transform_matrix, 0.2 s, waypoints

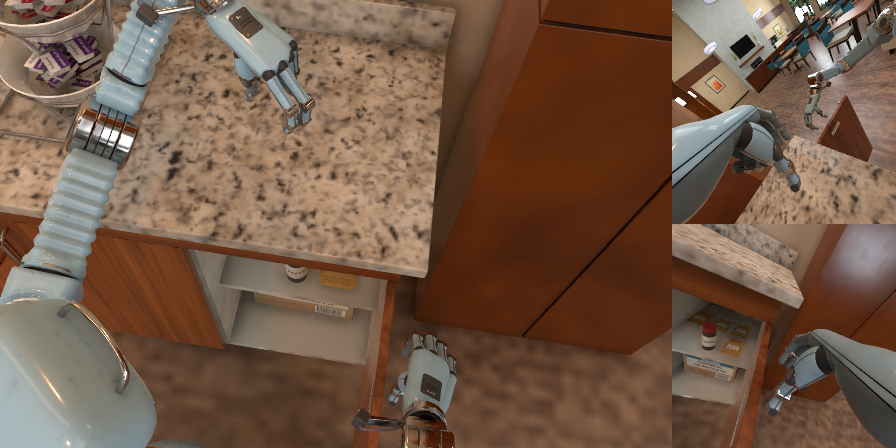R 556 -113 827, -18 16 -97, 86 51 -7, 72, tips 16 45 128, 25 133 128, 6 133 127, -11 134 122, -28 137 106. L 559 282 1153, -1 -1 -100, -26 97 -1, 70, tips 16 -45 128, 26 -132 127, 7 -132 127, -9 -63 71, -21 -60 63. Camera 264 -251 1841, 32 39 -86, 81 -59 4
right matrix: -0.485 0.855 -0.181 0.556 0.843 0.513 0.163 -0.113 0.232 -0.073 -0.970 0.827; gripper: 0.072; thumb: 0.016 0.045 0.128; index: 0.025 0.133 0.128; middle: 0.006 0.133 0.127; ring: -0.011 0.134 0.122; little: -0.028 0.137 0.106
left matrix: -0.966 -0.259 -0.005 0.559 -0.259 0.966 -0.009 0.282 0.008 -0.007 -1.000 1.153; gripper: 0.070; thumb: 0.016 -0.045 0.128; index: 0.026 -0.132 0.127; middle: 0.007 -0.132 0.127; ring: -0.009 -0.063 0.071; little: -0.021 -0.060 0.063

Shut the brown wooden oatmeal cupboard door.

right matrix: -0.501 0.847 -0.179 0.559 0.842 0.525 0.126 -0.130 0.201 -0.087 -0.976 0.796; thumb: 0.016 0.044 0.128; index: 0.025 0.133 0.127; middle: 0.006 0.134 0.127
left matrix: -0.966 -0.259 -0.006 0.559 -0.259 0.966 -0.009 0.282 0.008 -0.007 -1.000 1.153; gripper: 0.071; little: -0.021 -0.061 0.062
